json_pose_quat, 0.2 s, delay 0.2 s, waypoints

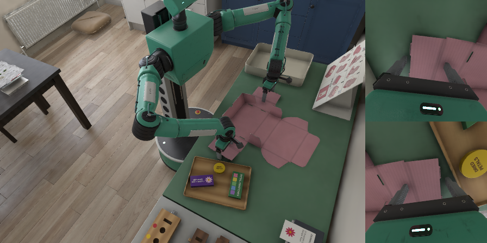R 534 -234 16, -1 4 -100, 8 -100 -4, 100. L 497 236 18, 0 -5 -100, 7 -100 5, 100. Base. Camera 944 -818 1135, -49 40 -77, 72 68 -11
{"right": {"position": [0.534, -0.234, 0.016], "rotation": [0.021, -0.999, -0.039, 0.004], "gripper": 0.100}, "left": {"position": [0.497, 0.236, 0.018], "rotation": [0.025, 0.999, 0.036, -0.002], "gripper": 0.100}, "base": [0.000, 0.000, 0.000]}

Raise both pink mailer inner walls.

{"right": {"position": [0.531, -0.215, 0.016]}, "left": {"position": [0.498, 0.222, 0.019]}}
